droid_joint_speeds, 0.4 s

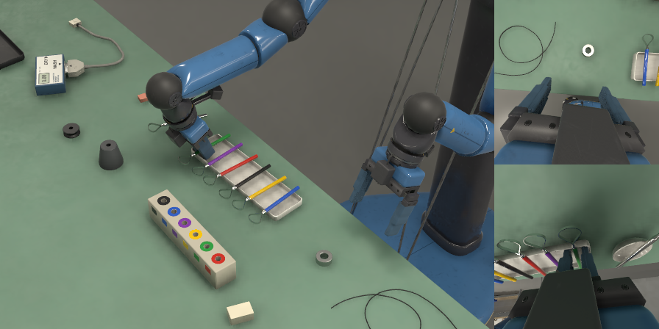R joints -6 47 43 0 -114 -1, 600 -161 22, -39 -4 -92, 11 -99 0, 20. L joints 6 0 132 3 -109 -5, 464 248 97, 39 0 -92, 0 -100 0, 94. Torso joints 635. Camera 1256 1006 1227, -40 -61 -68, -83 55 0

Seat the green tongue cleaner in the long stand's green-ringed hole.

[0.00, 0.00, 0.00, 0.00, 0.00, 0.00, 1.00, 0.00, 0.00, 0.00, 0.00, 0.00, 0.00, 0.00, 0.000]
